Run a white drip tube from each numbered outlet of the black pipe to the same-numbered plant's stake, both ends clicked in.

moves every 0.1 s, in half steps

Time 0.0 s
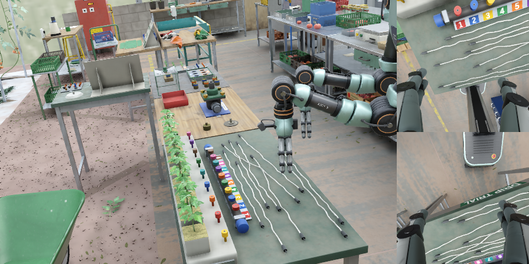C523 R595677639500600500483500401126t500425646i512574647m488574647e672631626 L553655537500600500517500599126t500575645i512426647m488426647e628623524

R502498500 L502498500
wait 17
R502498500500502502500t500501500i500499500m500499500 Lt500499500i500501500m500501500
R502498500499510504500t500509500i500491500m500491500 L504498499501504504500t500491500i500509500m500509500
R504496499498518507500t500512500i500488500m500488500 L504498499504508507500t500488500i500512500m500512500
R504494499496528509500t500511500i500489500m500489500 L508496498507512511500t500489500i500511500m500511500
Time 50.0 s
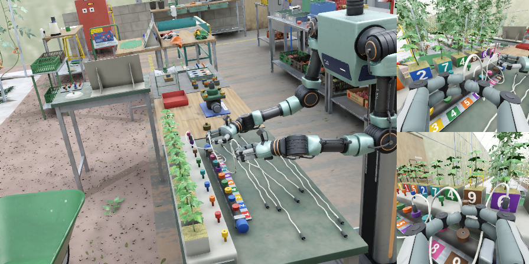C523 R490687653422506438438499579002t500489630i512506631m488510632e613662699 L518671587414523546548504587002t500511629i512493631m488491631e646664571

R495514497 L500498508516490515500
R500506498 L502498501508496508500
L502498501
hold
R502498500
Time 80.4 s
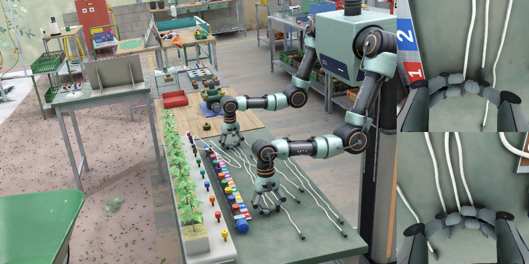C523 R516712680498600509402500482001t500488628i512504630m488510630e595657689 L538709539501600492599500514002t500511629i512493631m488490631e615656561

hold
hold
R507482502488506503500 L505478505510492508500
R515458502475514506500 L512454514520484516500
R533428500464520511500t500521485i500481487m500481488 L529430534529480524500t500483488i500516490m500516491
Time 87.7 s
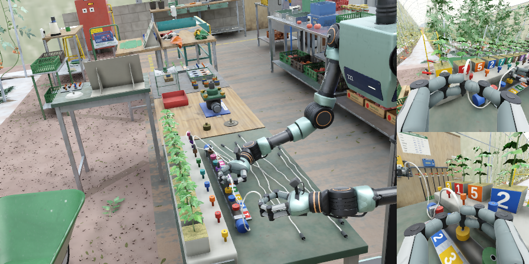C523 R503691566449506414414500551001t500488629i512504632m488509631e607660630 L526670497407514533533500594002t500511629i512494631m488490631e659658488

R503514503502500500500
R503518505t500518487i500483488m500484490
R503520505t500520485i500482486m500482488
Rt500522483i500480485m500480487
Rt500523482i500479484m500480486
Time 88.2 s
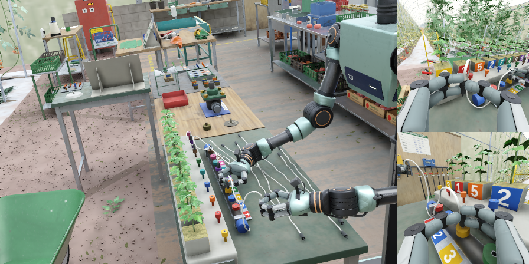C523 R504692566449506414414499551001t500488629i512504632m488509631e606659629 L526670497407514533533500594002t500511629i512494631m488490631e659658488

hold
hold
R503524505504502499500
R504532507506502499500
R504536509505500497500
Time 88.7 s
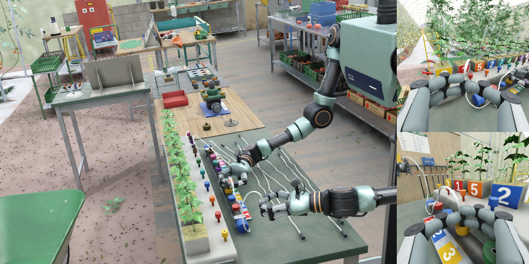C523 R503694566449506414414498551001t500488630i512504632m488509631e605659629 L526670497407514533533500594002t500511629i512494631m488490631e659658488

R505536511505500497500
R505538511
R505536511
R504524507501500496500
R503512503497500497500
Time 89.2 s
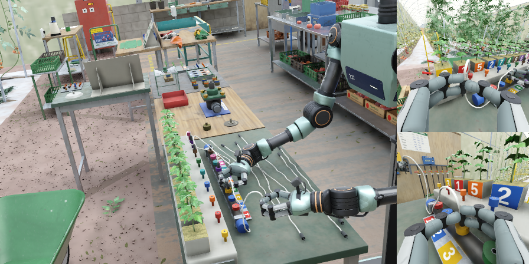C523 R503694566449507414414498551001t500488630i512504632m488509631e605659629 L527670497406513533533500594002t500511629i512494631m488490631e659658488

R502502501
R502496500498500500500
R502494500498500500500
hold
hold
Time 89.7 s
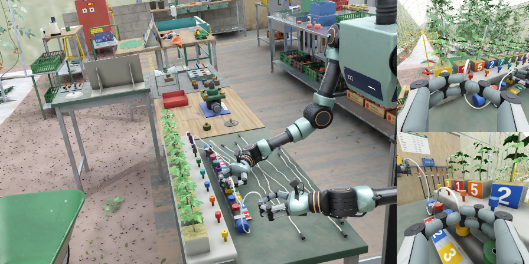C523 R503694566449506414414500551001t500488629i512503632m488509631e606660629 L525670497407514533533500594002t500511629i512494631m488490631e659658488

R502496500
Rt500517487i500487489m500486490
Rt500504495i500502496m500498496
R502498500t500494500i500513499m500507499
Rt500492501i500514499m500509500
R503496505t500491502i500513500m500509501
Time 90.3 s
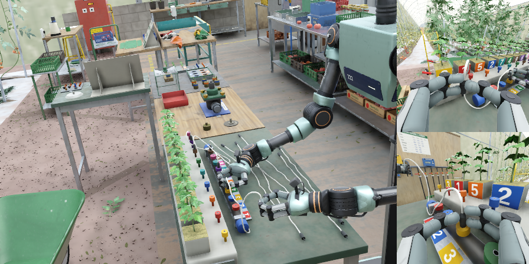C523 R503693565449505414414500551012t500485629i512513630m488514630e606660629 L526670497407514533533500594002t500511629i512494631m488490631e659658488

R516486525t500495501i500506500m500505501 L498498500
R532474546t500499500i500501500m500501500 L494498499499496502500
R547468567506500499500 L485496499499494504500
R561464582514498497500 L475494500499494504500
R570464590526496496500 L464494496499496504500
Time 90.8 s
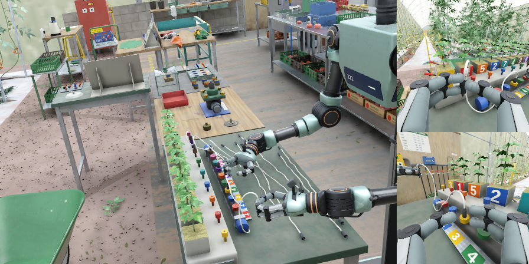C523 R513687578449511415414498551021t500480630i512518630m488518631e619663640 L522670496405512530530501595002t500511629i512494631m488490631e656659490

R574464593535496493500 L455496493499496504500
R576466592539496492500 L447500493501494504500
R578466592541494492500 L442506492501494504500
R582468591547492490500 L436514493499492504500
R578472584551492489500 L435522493499492504500
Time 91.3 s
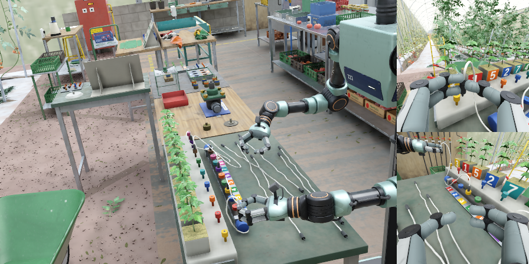C523 R533680603455546423411487544021t500481630i512518630m488518631e636656671 L507671494404508525525502597002t500511629i512494631m488490631e641660496

R561480565549494490500 L441530496t500481486i500517488m500517489
R542486543543494491500 L454536497500496502500t500479484i500519487m500519488
R521490519531496492500 L472534497
R510494508521498495500 L487524497t500483488i500516490m500516491
L498510499i500515490m500515491
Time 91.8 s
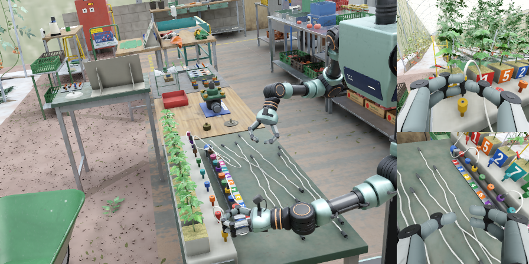C523 R543677614463573442408481535021t500481630i512518630m488518631e635648684 L496679494403506522522502597002t500511629i512494631m488490631e629659500

L502504501
hold
hold
R502498500
hold
L501498498
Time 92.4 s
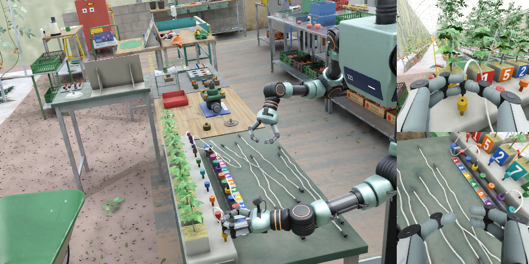C523 R543677614463573443408480534021t500481630i512518630m488518631e635648684 L496680494403506522522502597002t500511629i512494631m488490631e628659500

L501498496
hold
hold
hold
L502502501498500499500
L503506503
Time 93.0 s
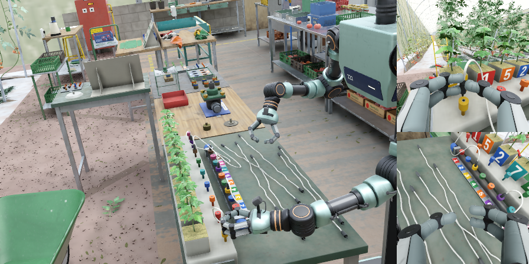C523 R543677614463573443408480534021t500481630i512518630m488518631e635648684 L496680493403507522522503597002t500511629i512494631m488490631e628658500

L503510503500500498500
L502512501
L502512500
L502512500
L504516499498500499500
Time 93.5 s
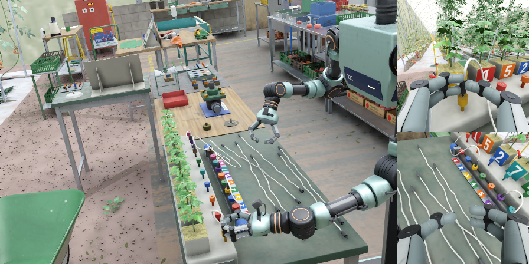C523 R544677614463573443408480534021t500481630i512518630m488518631e635648684 L496683494403507522522503597002t500511629i512494631m488490631e627658500

L506522499497500497500t500481486i500517488m500517489
Lt500479484i500519487m500519488
R500500498502500500500 L505518497t500477482i500520485m500520486
hold
R500498498
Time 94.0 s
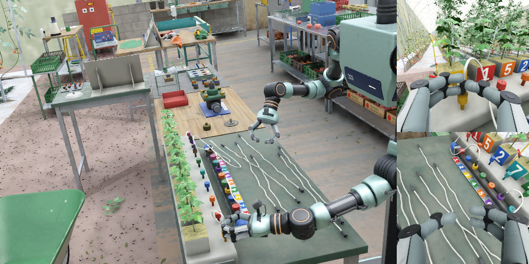C523 R544677614463574443408480534021t500481630i512518630m488518631e634649683 L496684494403508522523504597002t500511629i512494631m488490631e627658500

L505518497
L507524496
L509532496499500496500
L509540496499500494500
L511546493498498492500
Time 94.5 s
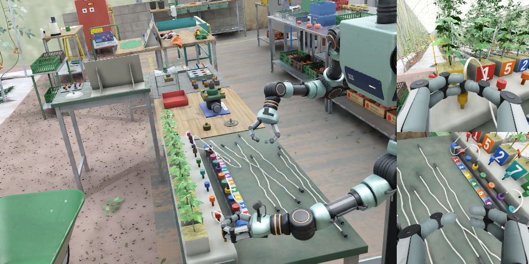C523 R544677615463573443408480534021t500481630i512518630m488518631e634648683 L496686494403509523523504597002t500511630i512494631m488490631e626658500

hold
hold
L507524496501500498500
L503510497502500500500
L502500500502500501500
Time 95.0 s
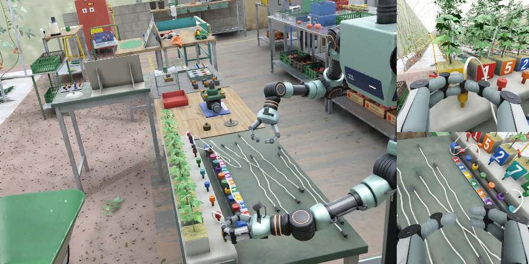C523 R544677615463574443408480534021t500481630i512518630m488518631e634649683 L496686494403509523523504597002t500511630i512494631m488490631e626658500

L500494500502500501500
L502492500
hold
hold
hold
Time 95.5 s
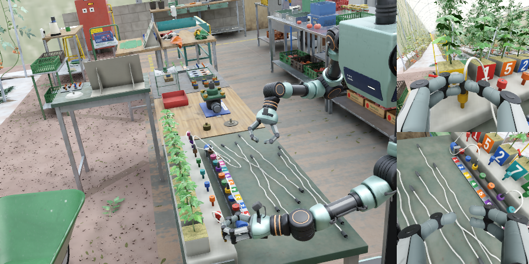C523 R543677614463574443408480534021t500481630i512518630m488518631e634648684 L496685494403508523523503597002t500511630i512494631m488490631e627658500

L502494501500500502500t500480484i500518487m500518488
L502496501t500490492i500507494m500508494
Lt500503498i500493498m500496498
Lt500508500i500488499m500492499
Lt500509500i500488499m500491500
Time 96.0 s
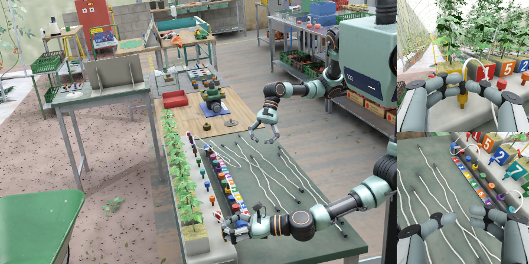C523 R543677614463574443408480534021t500481630i512518630m488518631e634648684 L496685494403507523523503597009t500514628i512489630m488487630e627658500

L506498499t500507502
L526490498t500503501i500497501m500498501
L550478496t500500501
L574474500497502497500t500499500
L586474508495504495500i500501500
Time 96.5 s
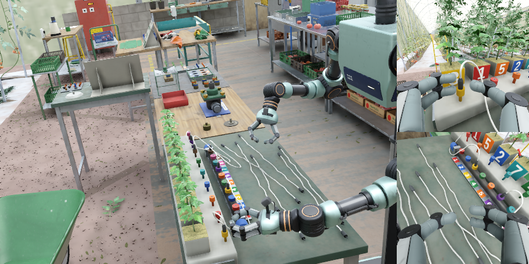C523 R543677614463574443408480534021t500481630i512518630m488518631e634648684 L505681494403509523523503597021t500520630i512481631m488482631e638660498

L588478513489510490500
L589482517484516483500
L596484524480522478500
L609486531477526473500
L616488535472528472500
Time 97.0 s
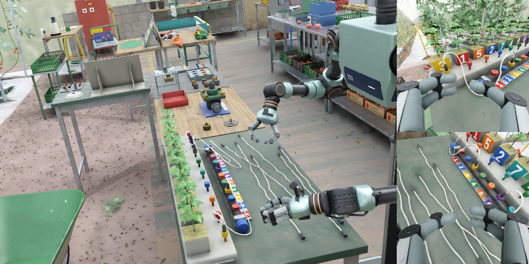C523 R543677614463574443408480534021t500481630i512518630m488518631e634648684 L531677499411529535540513591020t500519630i512482631m488482631e662657487

L617490539472528470500
L615494542469532466500
L605496540466534463500
L575498529470530468500
L542498519477524475500
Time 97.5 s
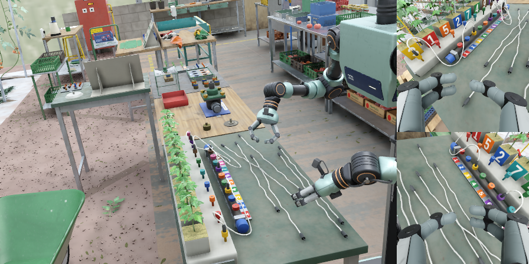C523 R544677614463574443408480534021t500481630i512518630m488518631e634648683 L558677509435563542567521571020t500519630i512482631m488482631e675645472

L519498510483518482500
L507496504488512486500
L502498501494506493500
hold
hold
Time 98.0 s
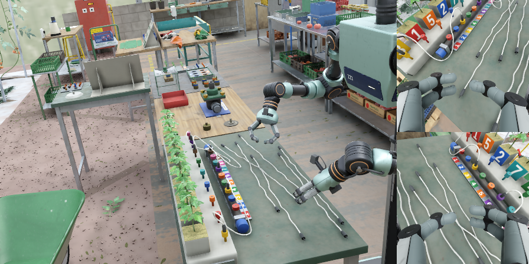C523 R543677614463574443408480534021t500481630i512518630m488518631e634648683 L561677510446573541575520563020t500519630i512482631m488482631e670648473

hold
B500498501
B498490503
L502498501 B496480506
B494468510
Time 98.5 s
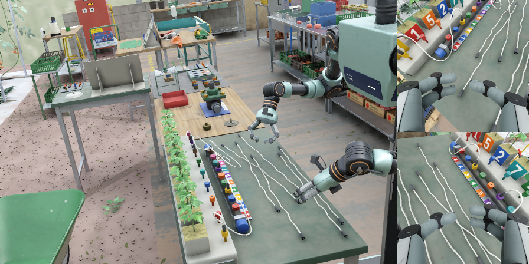C523 R543677616464574443408480533021t500481630i512518630m488518631e634648687 L562678512445573541575520564020t500519630i512482631m488482631e671647477

B493458514
B492450516
B491443518
B490438520
B489435521
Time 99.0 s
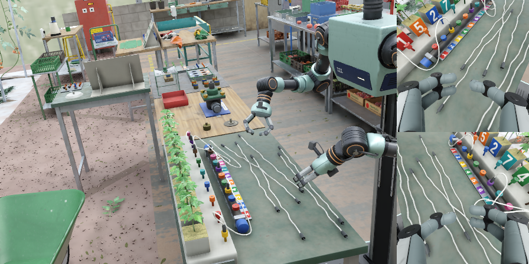C523 R541677637467574441406480528021t500481630i512518630m488518631e627648713 L566677535443573538571520568020t500519630i512482631m488482631e677647505

B489432522
B489434522
B489433522
B490438520
B491444518
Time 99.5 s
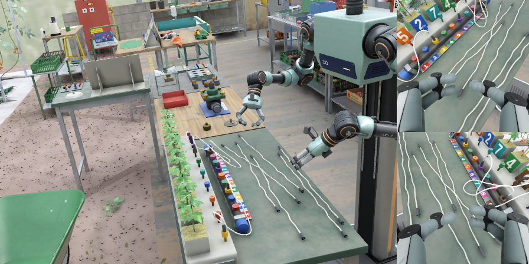C523 R536677664472574438404480520021t500481630i512518630m488518631e615648746 L569677564440573533565520573020t500519630i512482631m488482631e682647543

B492450516
B493458514
B494468511
B496478507
B498489503
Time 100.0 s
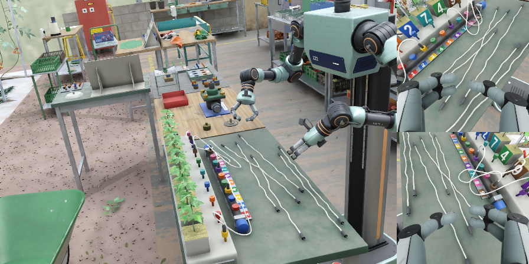C523 R532677679475573437403481515021t500481630i512518630m488518631e607649764 L569677581439573530561521576020t500519630i512482631m488482631e684647565

hold
hold
hold
hold
hold
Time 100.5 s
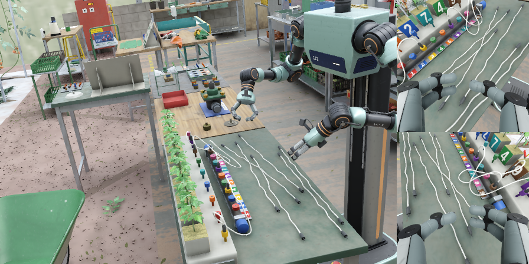C523 R532677678475574437403480515021t500481630i512518630m488518631e607648765 L570677580439573530561520576020t500519630i512482631m488482631e684647566

hold
hold
hold
R502498500502500500500
R500498500510496500500 L501498498494506493500
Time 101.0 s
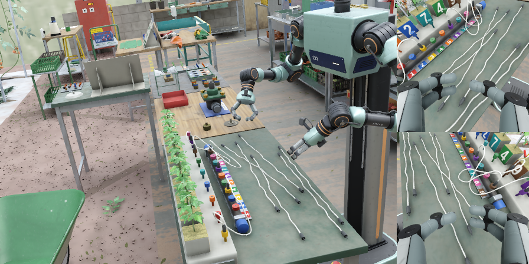C523 R532677679475574438403480515021t500481630i512518630m488518631e607649765 L569677581439573530561520576020t500519630i512482631m488482631e684647566

R494500501520492497500 L499500494486512485500
R478510503532488496500 L494510483478520477500
R461520508542484494500 L492522467470526468500
R440534509550480492500 L487536446464530462500
R427548512555478490500 L483548432461534458500
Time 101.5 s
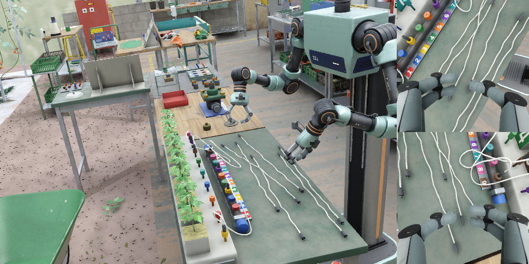C523 R524682681485590460402483498021t500481630i512518630m488518631e597659740 L568682573462590521579519558020t500519630i512482631m488482631e664657574

R423560513557476490500 L484560428460536456500
R429562513553478491500 L488564433461532460500
R445560511550480494500 L491560449464530463500
R463554509542484496500 L496554466470524470500
R477548508527488500500 L499548480481516480500
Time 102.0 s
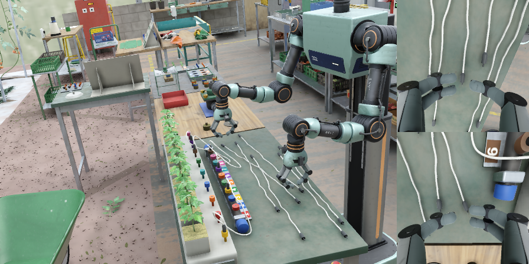C523 R507698685498600502403498474021t500481630i512518630m488518631e582657711 L565698557498600497596503529020t500519630i512482631m488482631e639660586

R487542505513494501500 L501542487489508490500
R495524503504498501500 L502524493
hold
R502500501
L502498500
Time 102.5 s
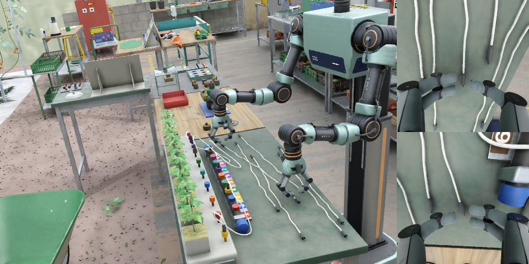C523 R505704685498600508404500471021t500481630i512518630m488518631e581656708 L565704555502600492597500526020t500519630i512482631m488482631e637660588

hold
hold
R502496500500488500500
R506496499500474500500
R507498496500470502500
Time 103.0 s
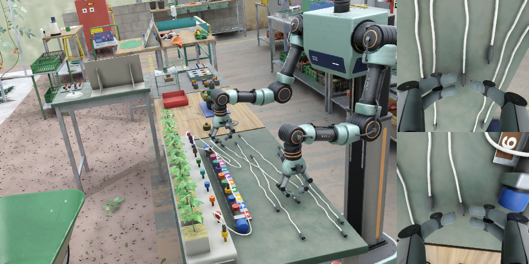C523 R506704685497600508408500460021t500481630i512518630m488518631e582657708 L565704555502600492597500526020t500519630i512482631m488482631e637660588

R505500497500476502500
R504498499500486500500
hold
hold
hold
R500510500 L502508500
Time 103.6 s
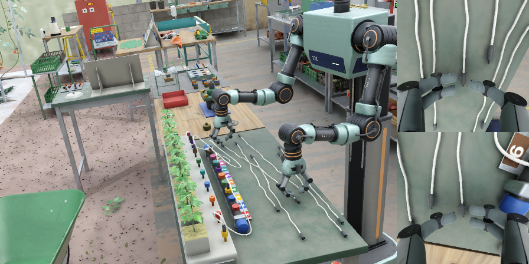C523 R506704685496600508412500452021t500481630i512518630m488518631e583657708 L565704555502600492597500526020t500519630i512482631m488482631e637660588

R500520498 L501518498498496500500
R500524498 L501524498
R500522500 L502522500
R502520501 L502520500
R502516501 L502516501
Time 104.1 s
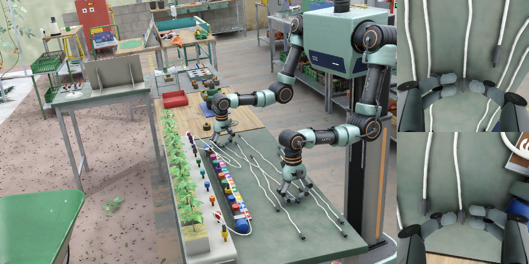C523 R506710684496600508412500452021t500481630i512518630m488518631e583657708 L565710555502600491596500528020t500519630i512482631m488482631e637660589

R502510501 L500510502
R502506501 L502506501
L502502500
hold
Ri500500501
hold
Rt500505500i500497501m500496500 Lt500496500i500503501m500504500
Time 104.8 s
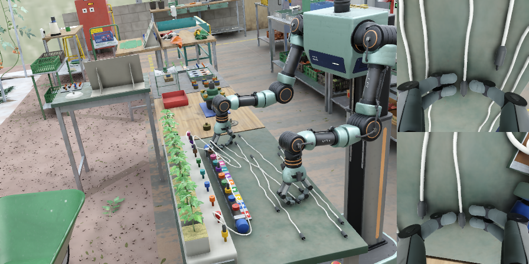C523 R506712684496600507412500452020t500481630i512518630m488518631e583657708 L565712555502600491596501528020t500519630i512483630m488482631e638660589

Ri500496501m500495500 Li500504501m500505500
Rt500505500i500496501m500495500 Lt500496500i500504501m500505500
Rt500503500i500495501m500495500 Lt500496500i500504501m500505500
Rt500503500i500495500m500495500 L502500501i500504501m500505500
Rt500503500i500495500m500495500 Lt500497500i500504501m500505500
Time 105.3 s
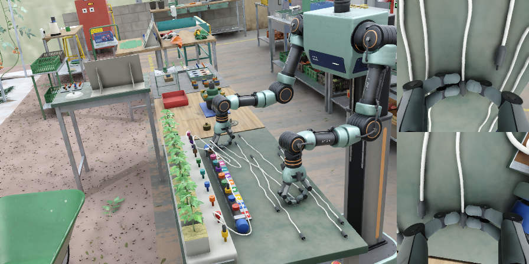C523 R506712684496600507412500452008t500486630i512512630m488512631e583657708 L565712555502600491596501528009t500514630i512488630m488488631e638660589

Rt500498500i500495501m500500499 Lt500502500i500504501m500500499
Li500505500
Ri500495500m500501499 Li500505500m500499499
Ri500495500 Li500505500
Ri500495500 Li500505500
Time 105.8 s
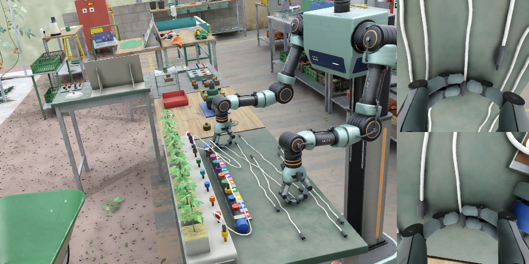C523 R506712684496600508412500452008t500484630i512506630m488512630e583657708 L565712555502600491596501528008t500516630i512494630m488488630e637660589

Rt500510495i500494496m500494497 Lt500495498i500502499m500503499
Rt500519488i500488491m500487492 Lt500485492i500509494m500511494
Rt500524482i500483487m500481488 Lt500478485i500515489m500517490
Rt500522484m500482489 Lt500477483i500517487m500518488
Lt500479484m500518488
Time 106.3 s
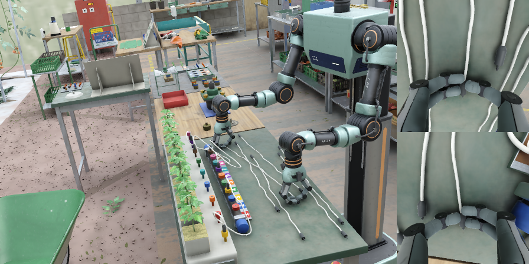C523 R506712684496600508412500452002t500488628i512505630m488510629e583657708 L565712555502600491596500528002t500511628i512495630m488490630e637660589

Rt500518487i500484489m500484491 Lt500480486i500517489m500517490
Rt500517488i500485490m500485491 Lt500483488i500515491m500515491
Rt500516490i500486492m500487493 Lt500484489m500515492
R500498500 L502498500500498500500t500481486i500517489m500518489
R500488500492504502500t500517489i500485491m500486492 L500486500506492509500t500479484i500519487m500519488
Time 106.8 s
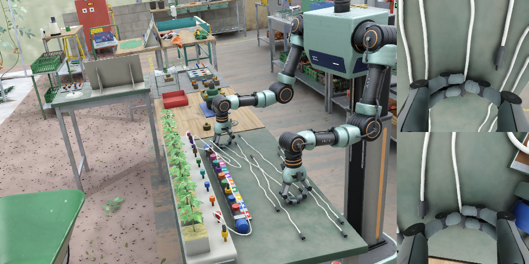C523 R506712684496600508412500452002t500489628i512506631m488510630e583657708 L565712555502600491596500528002t500511628i512494630m488490630e638660589

R501474498482512502500t500519487i500483489m500484490 L498472500515486519500t500480485i500518488m500518489
R503458495470518503500t500516489i500485490m500486492 L491456504522480530500t500483488i500515490m500516491
R503448489462522503500 L482446511528474538500t500484490i500514492m500514492
R503442481455524503500t500517488m500485491 L465440517532470546500
R503442470453526503500t500519486i500482488m500483490 L452444522534468545500t500482487i500516489m500516490
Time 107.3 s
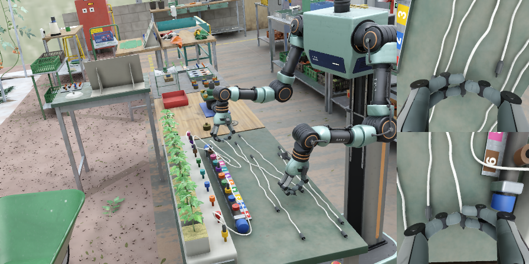C523 R506701681492598481406486469002t500489629i512506631m488510630e584658719 L559701557474596510585519549002t500511629i512494631m488490630e649659578

R501442463453526503500t500521484i500481486m500482488 L441448527536468545500t500480485i500518488m500518489
R502444456453526501500t500522483i500480486m500481488 L431452531534468547500t500478483i500520486m500520487
R503446452453526501500 L424458535534468547500
R504448448453526503500 L418462537535468549500
R504452448454526505500 L415468539535468549500
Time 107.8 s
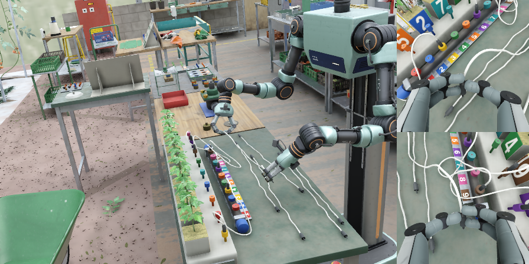C523 R506686668480581446403477501002t500489629i512506631m488510630e589659729 L539688566433570523556528578001t500511629i512495631m488490631e653659578

R503454446453526503500 L415476539534466547500
R503458444451526504500t500520485i500481487m500482489 L411480540534466547500
R504464448454526505500t500522483i500480486m500480488 L415486539532468548500
R505470455458524504500t500520485i500481487m500482489 L422494536529470544500
R505474464462522503500 L437500530528472538500
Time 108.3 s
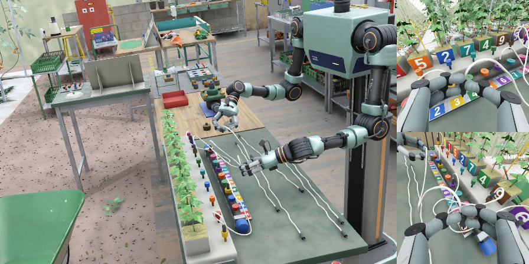C523 R506676653462553424408481533002t500489629i512506631m488510631e600662728 L516683575406530515520516597001t500511629i512495631m488490631e646663596

R503482472467518502500t500517488i500484490m500485491 L452504524522478532500
R503488481476514502500 L467504516516482525500
R502490485480512503500t500517489 L474504511513488519500t500481485i500517488m500518489
R503492487480510503500 L478506510510490514500t500484489i500515491m500515492
R504494484474514502500 L474510511
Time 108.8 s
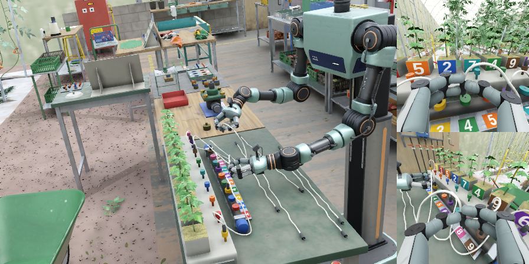C523 R506672648450534420414489549002t500489629i512506632m488510631e608664724 L506684580400507503503503600001t500511629i512495631m488490631e638662604

R504492484466520502500 L472518511m500515491
R503494489470518503500 L477516508
R503498495478514503500 L488514503
R504498499488508501500 L496508501
hold
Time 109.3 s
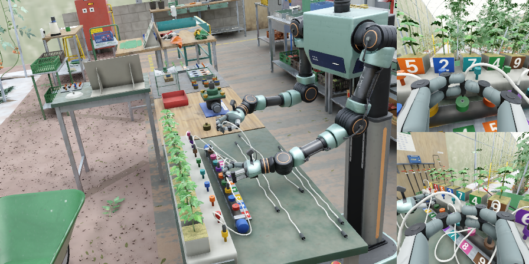C523 R506671645439515422421500562002t500489629i512506632m488510631e616664719 L501689581400506502502502600002t500511629i512495631m488490631e631660604

R502498501498500500500
hold
hold
R502498500
hold
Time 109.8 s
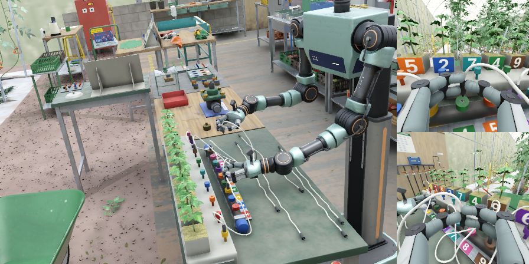C523 R506671645439514422421500562002t500489629i512506632m488510631e616664719 L501689581400506502502502600002t500511629i512495631m488490631e631660604

hold
R503498497
hold
hold
hold
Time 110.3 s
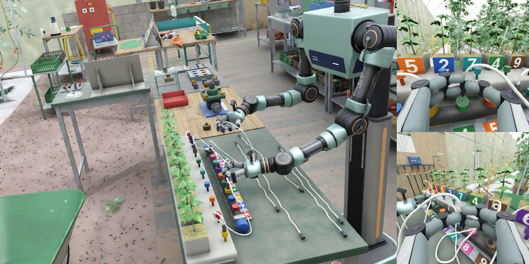C523 R506671645439514422421500562002t500489629i512506632m488510631e616664719 L501689581400506502502502600002t500511629i512495631m488490631e631660604

L502502500500498500500
L502506500
L500508502
L502508501
L502510501500500498500
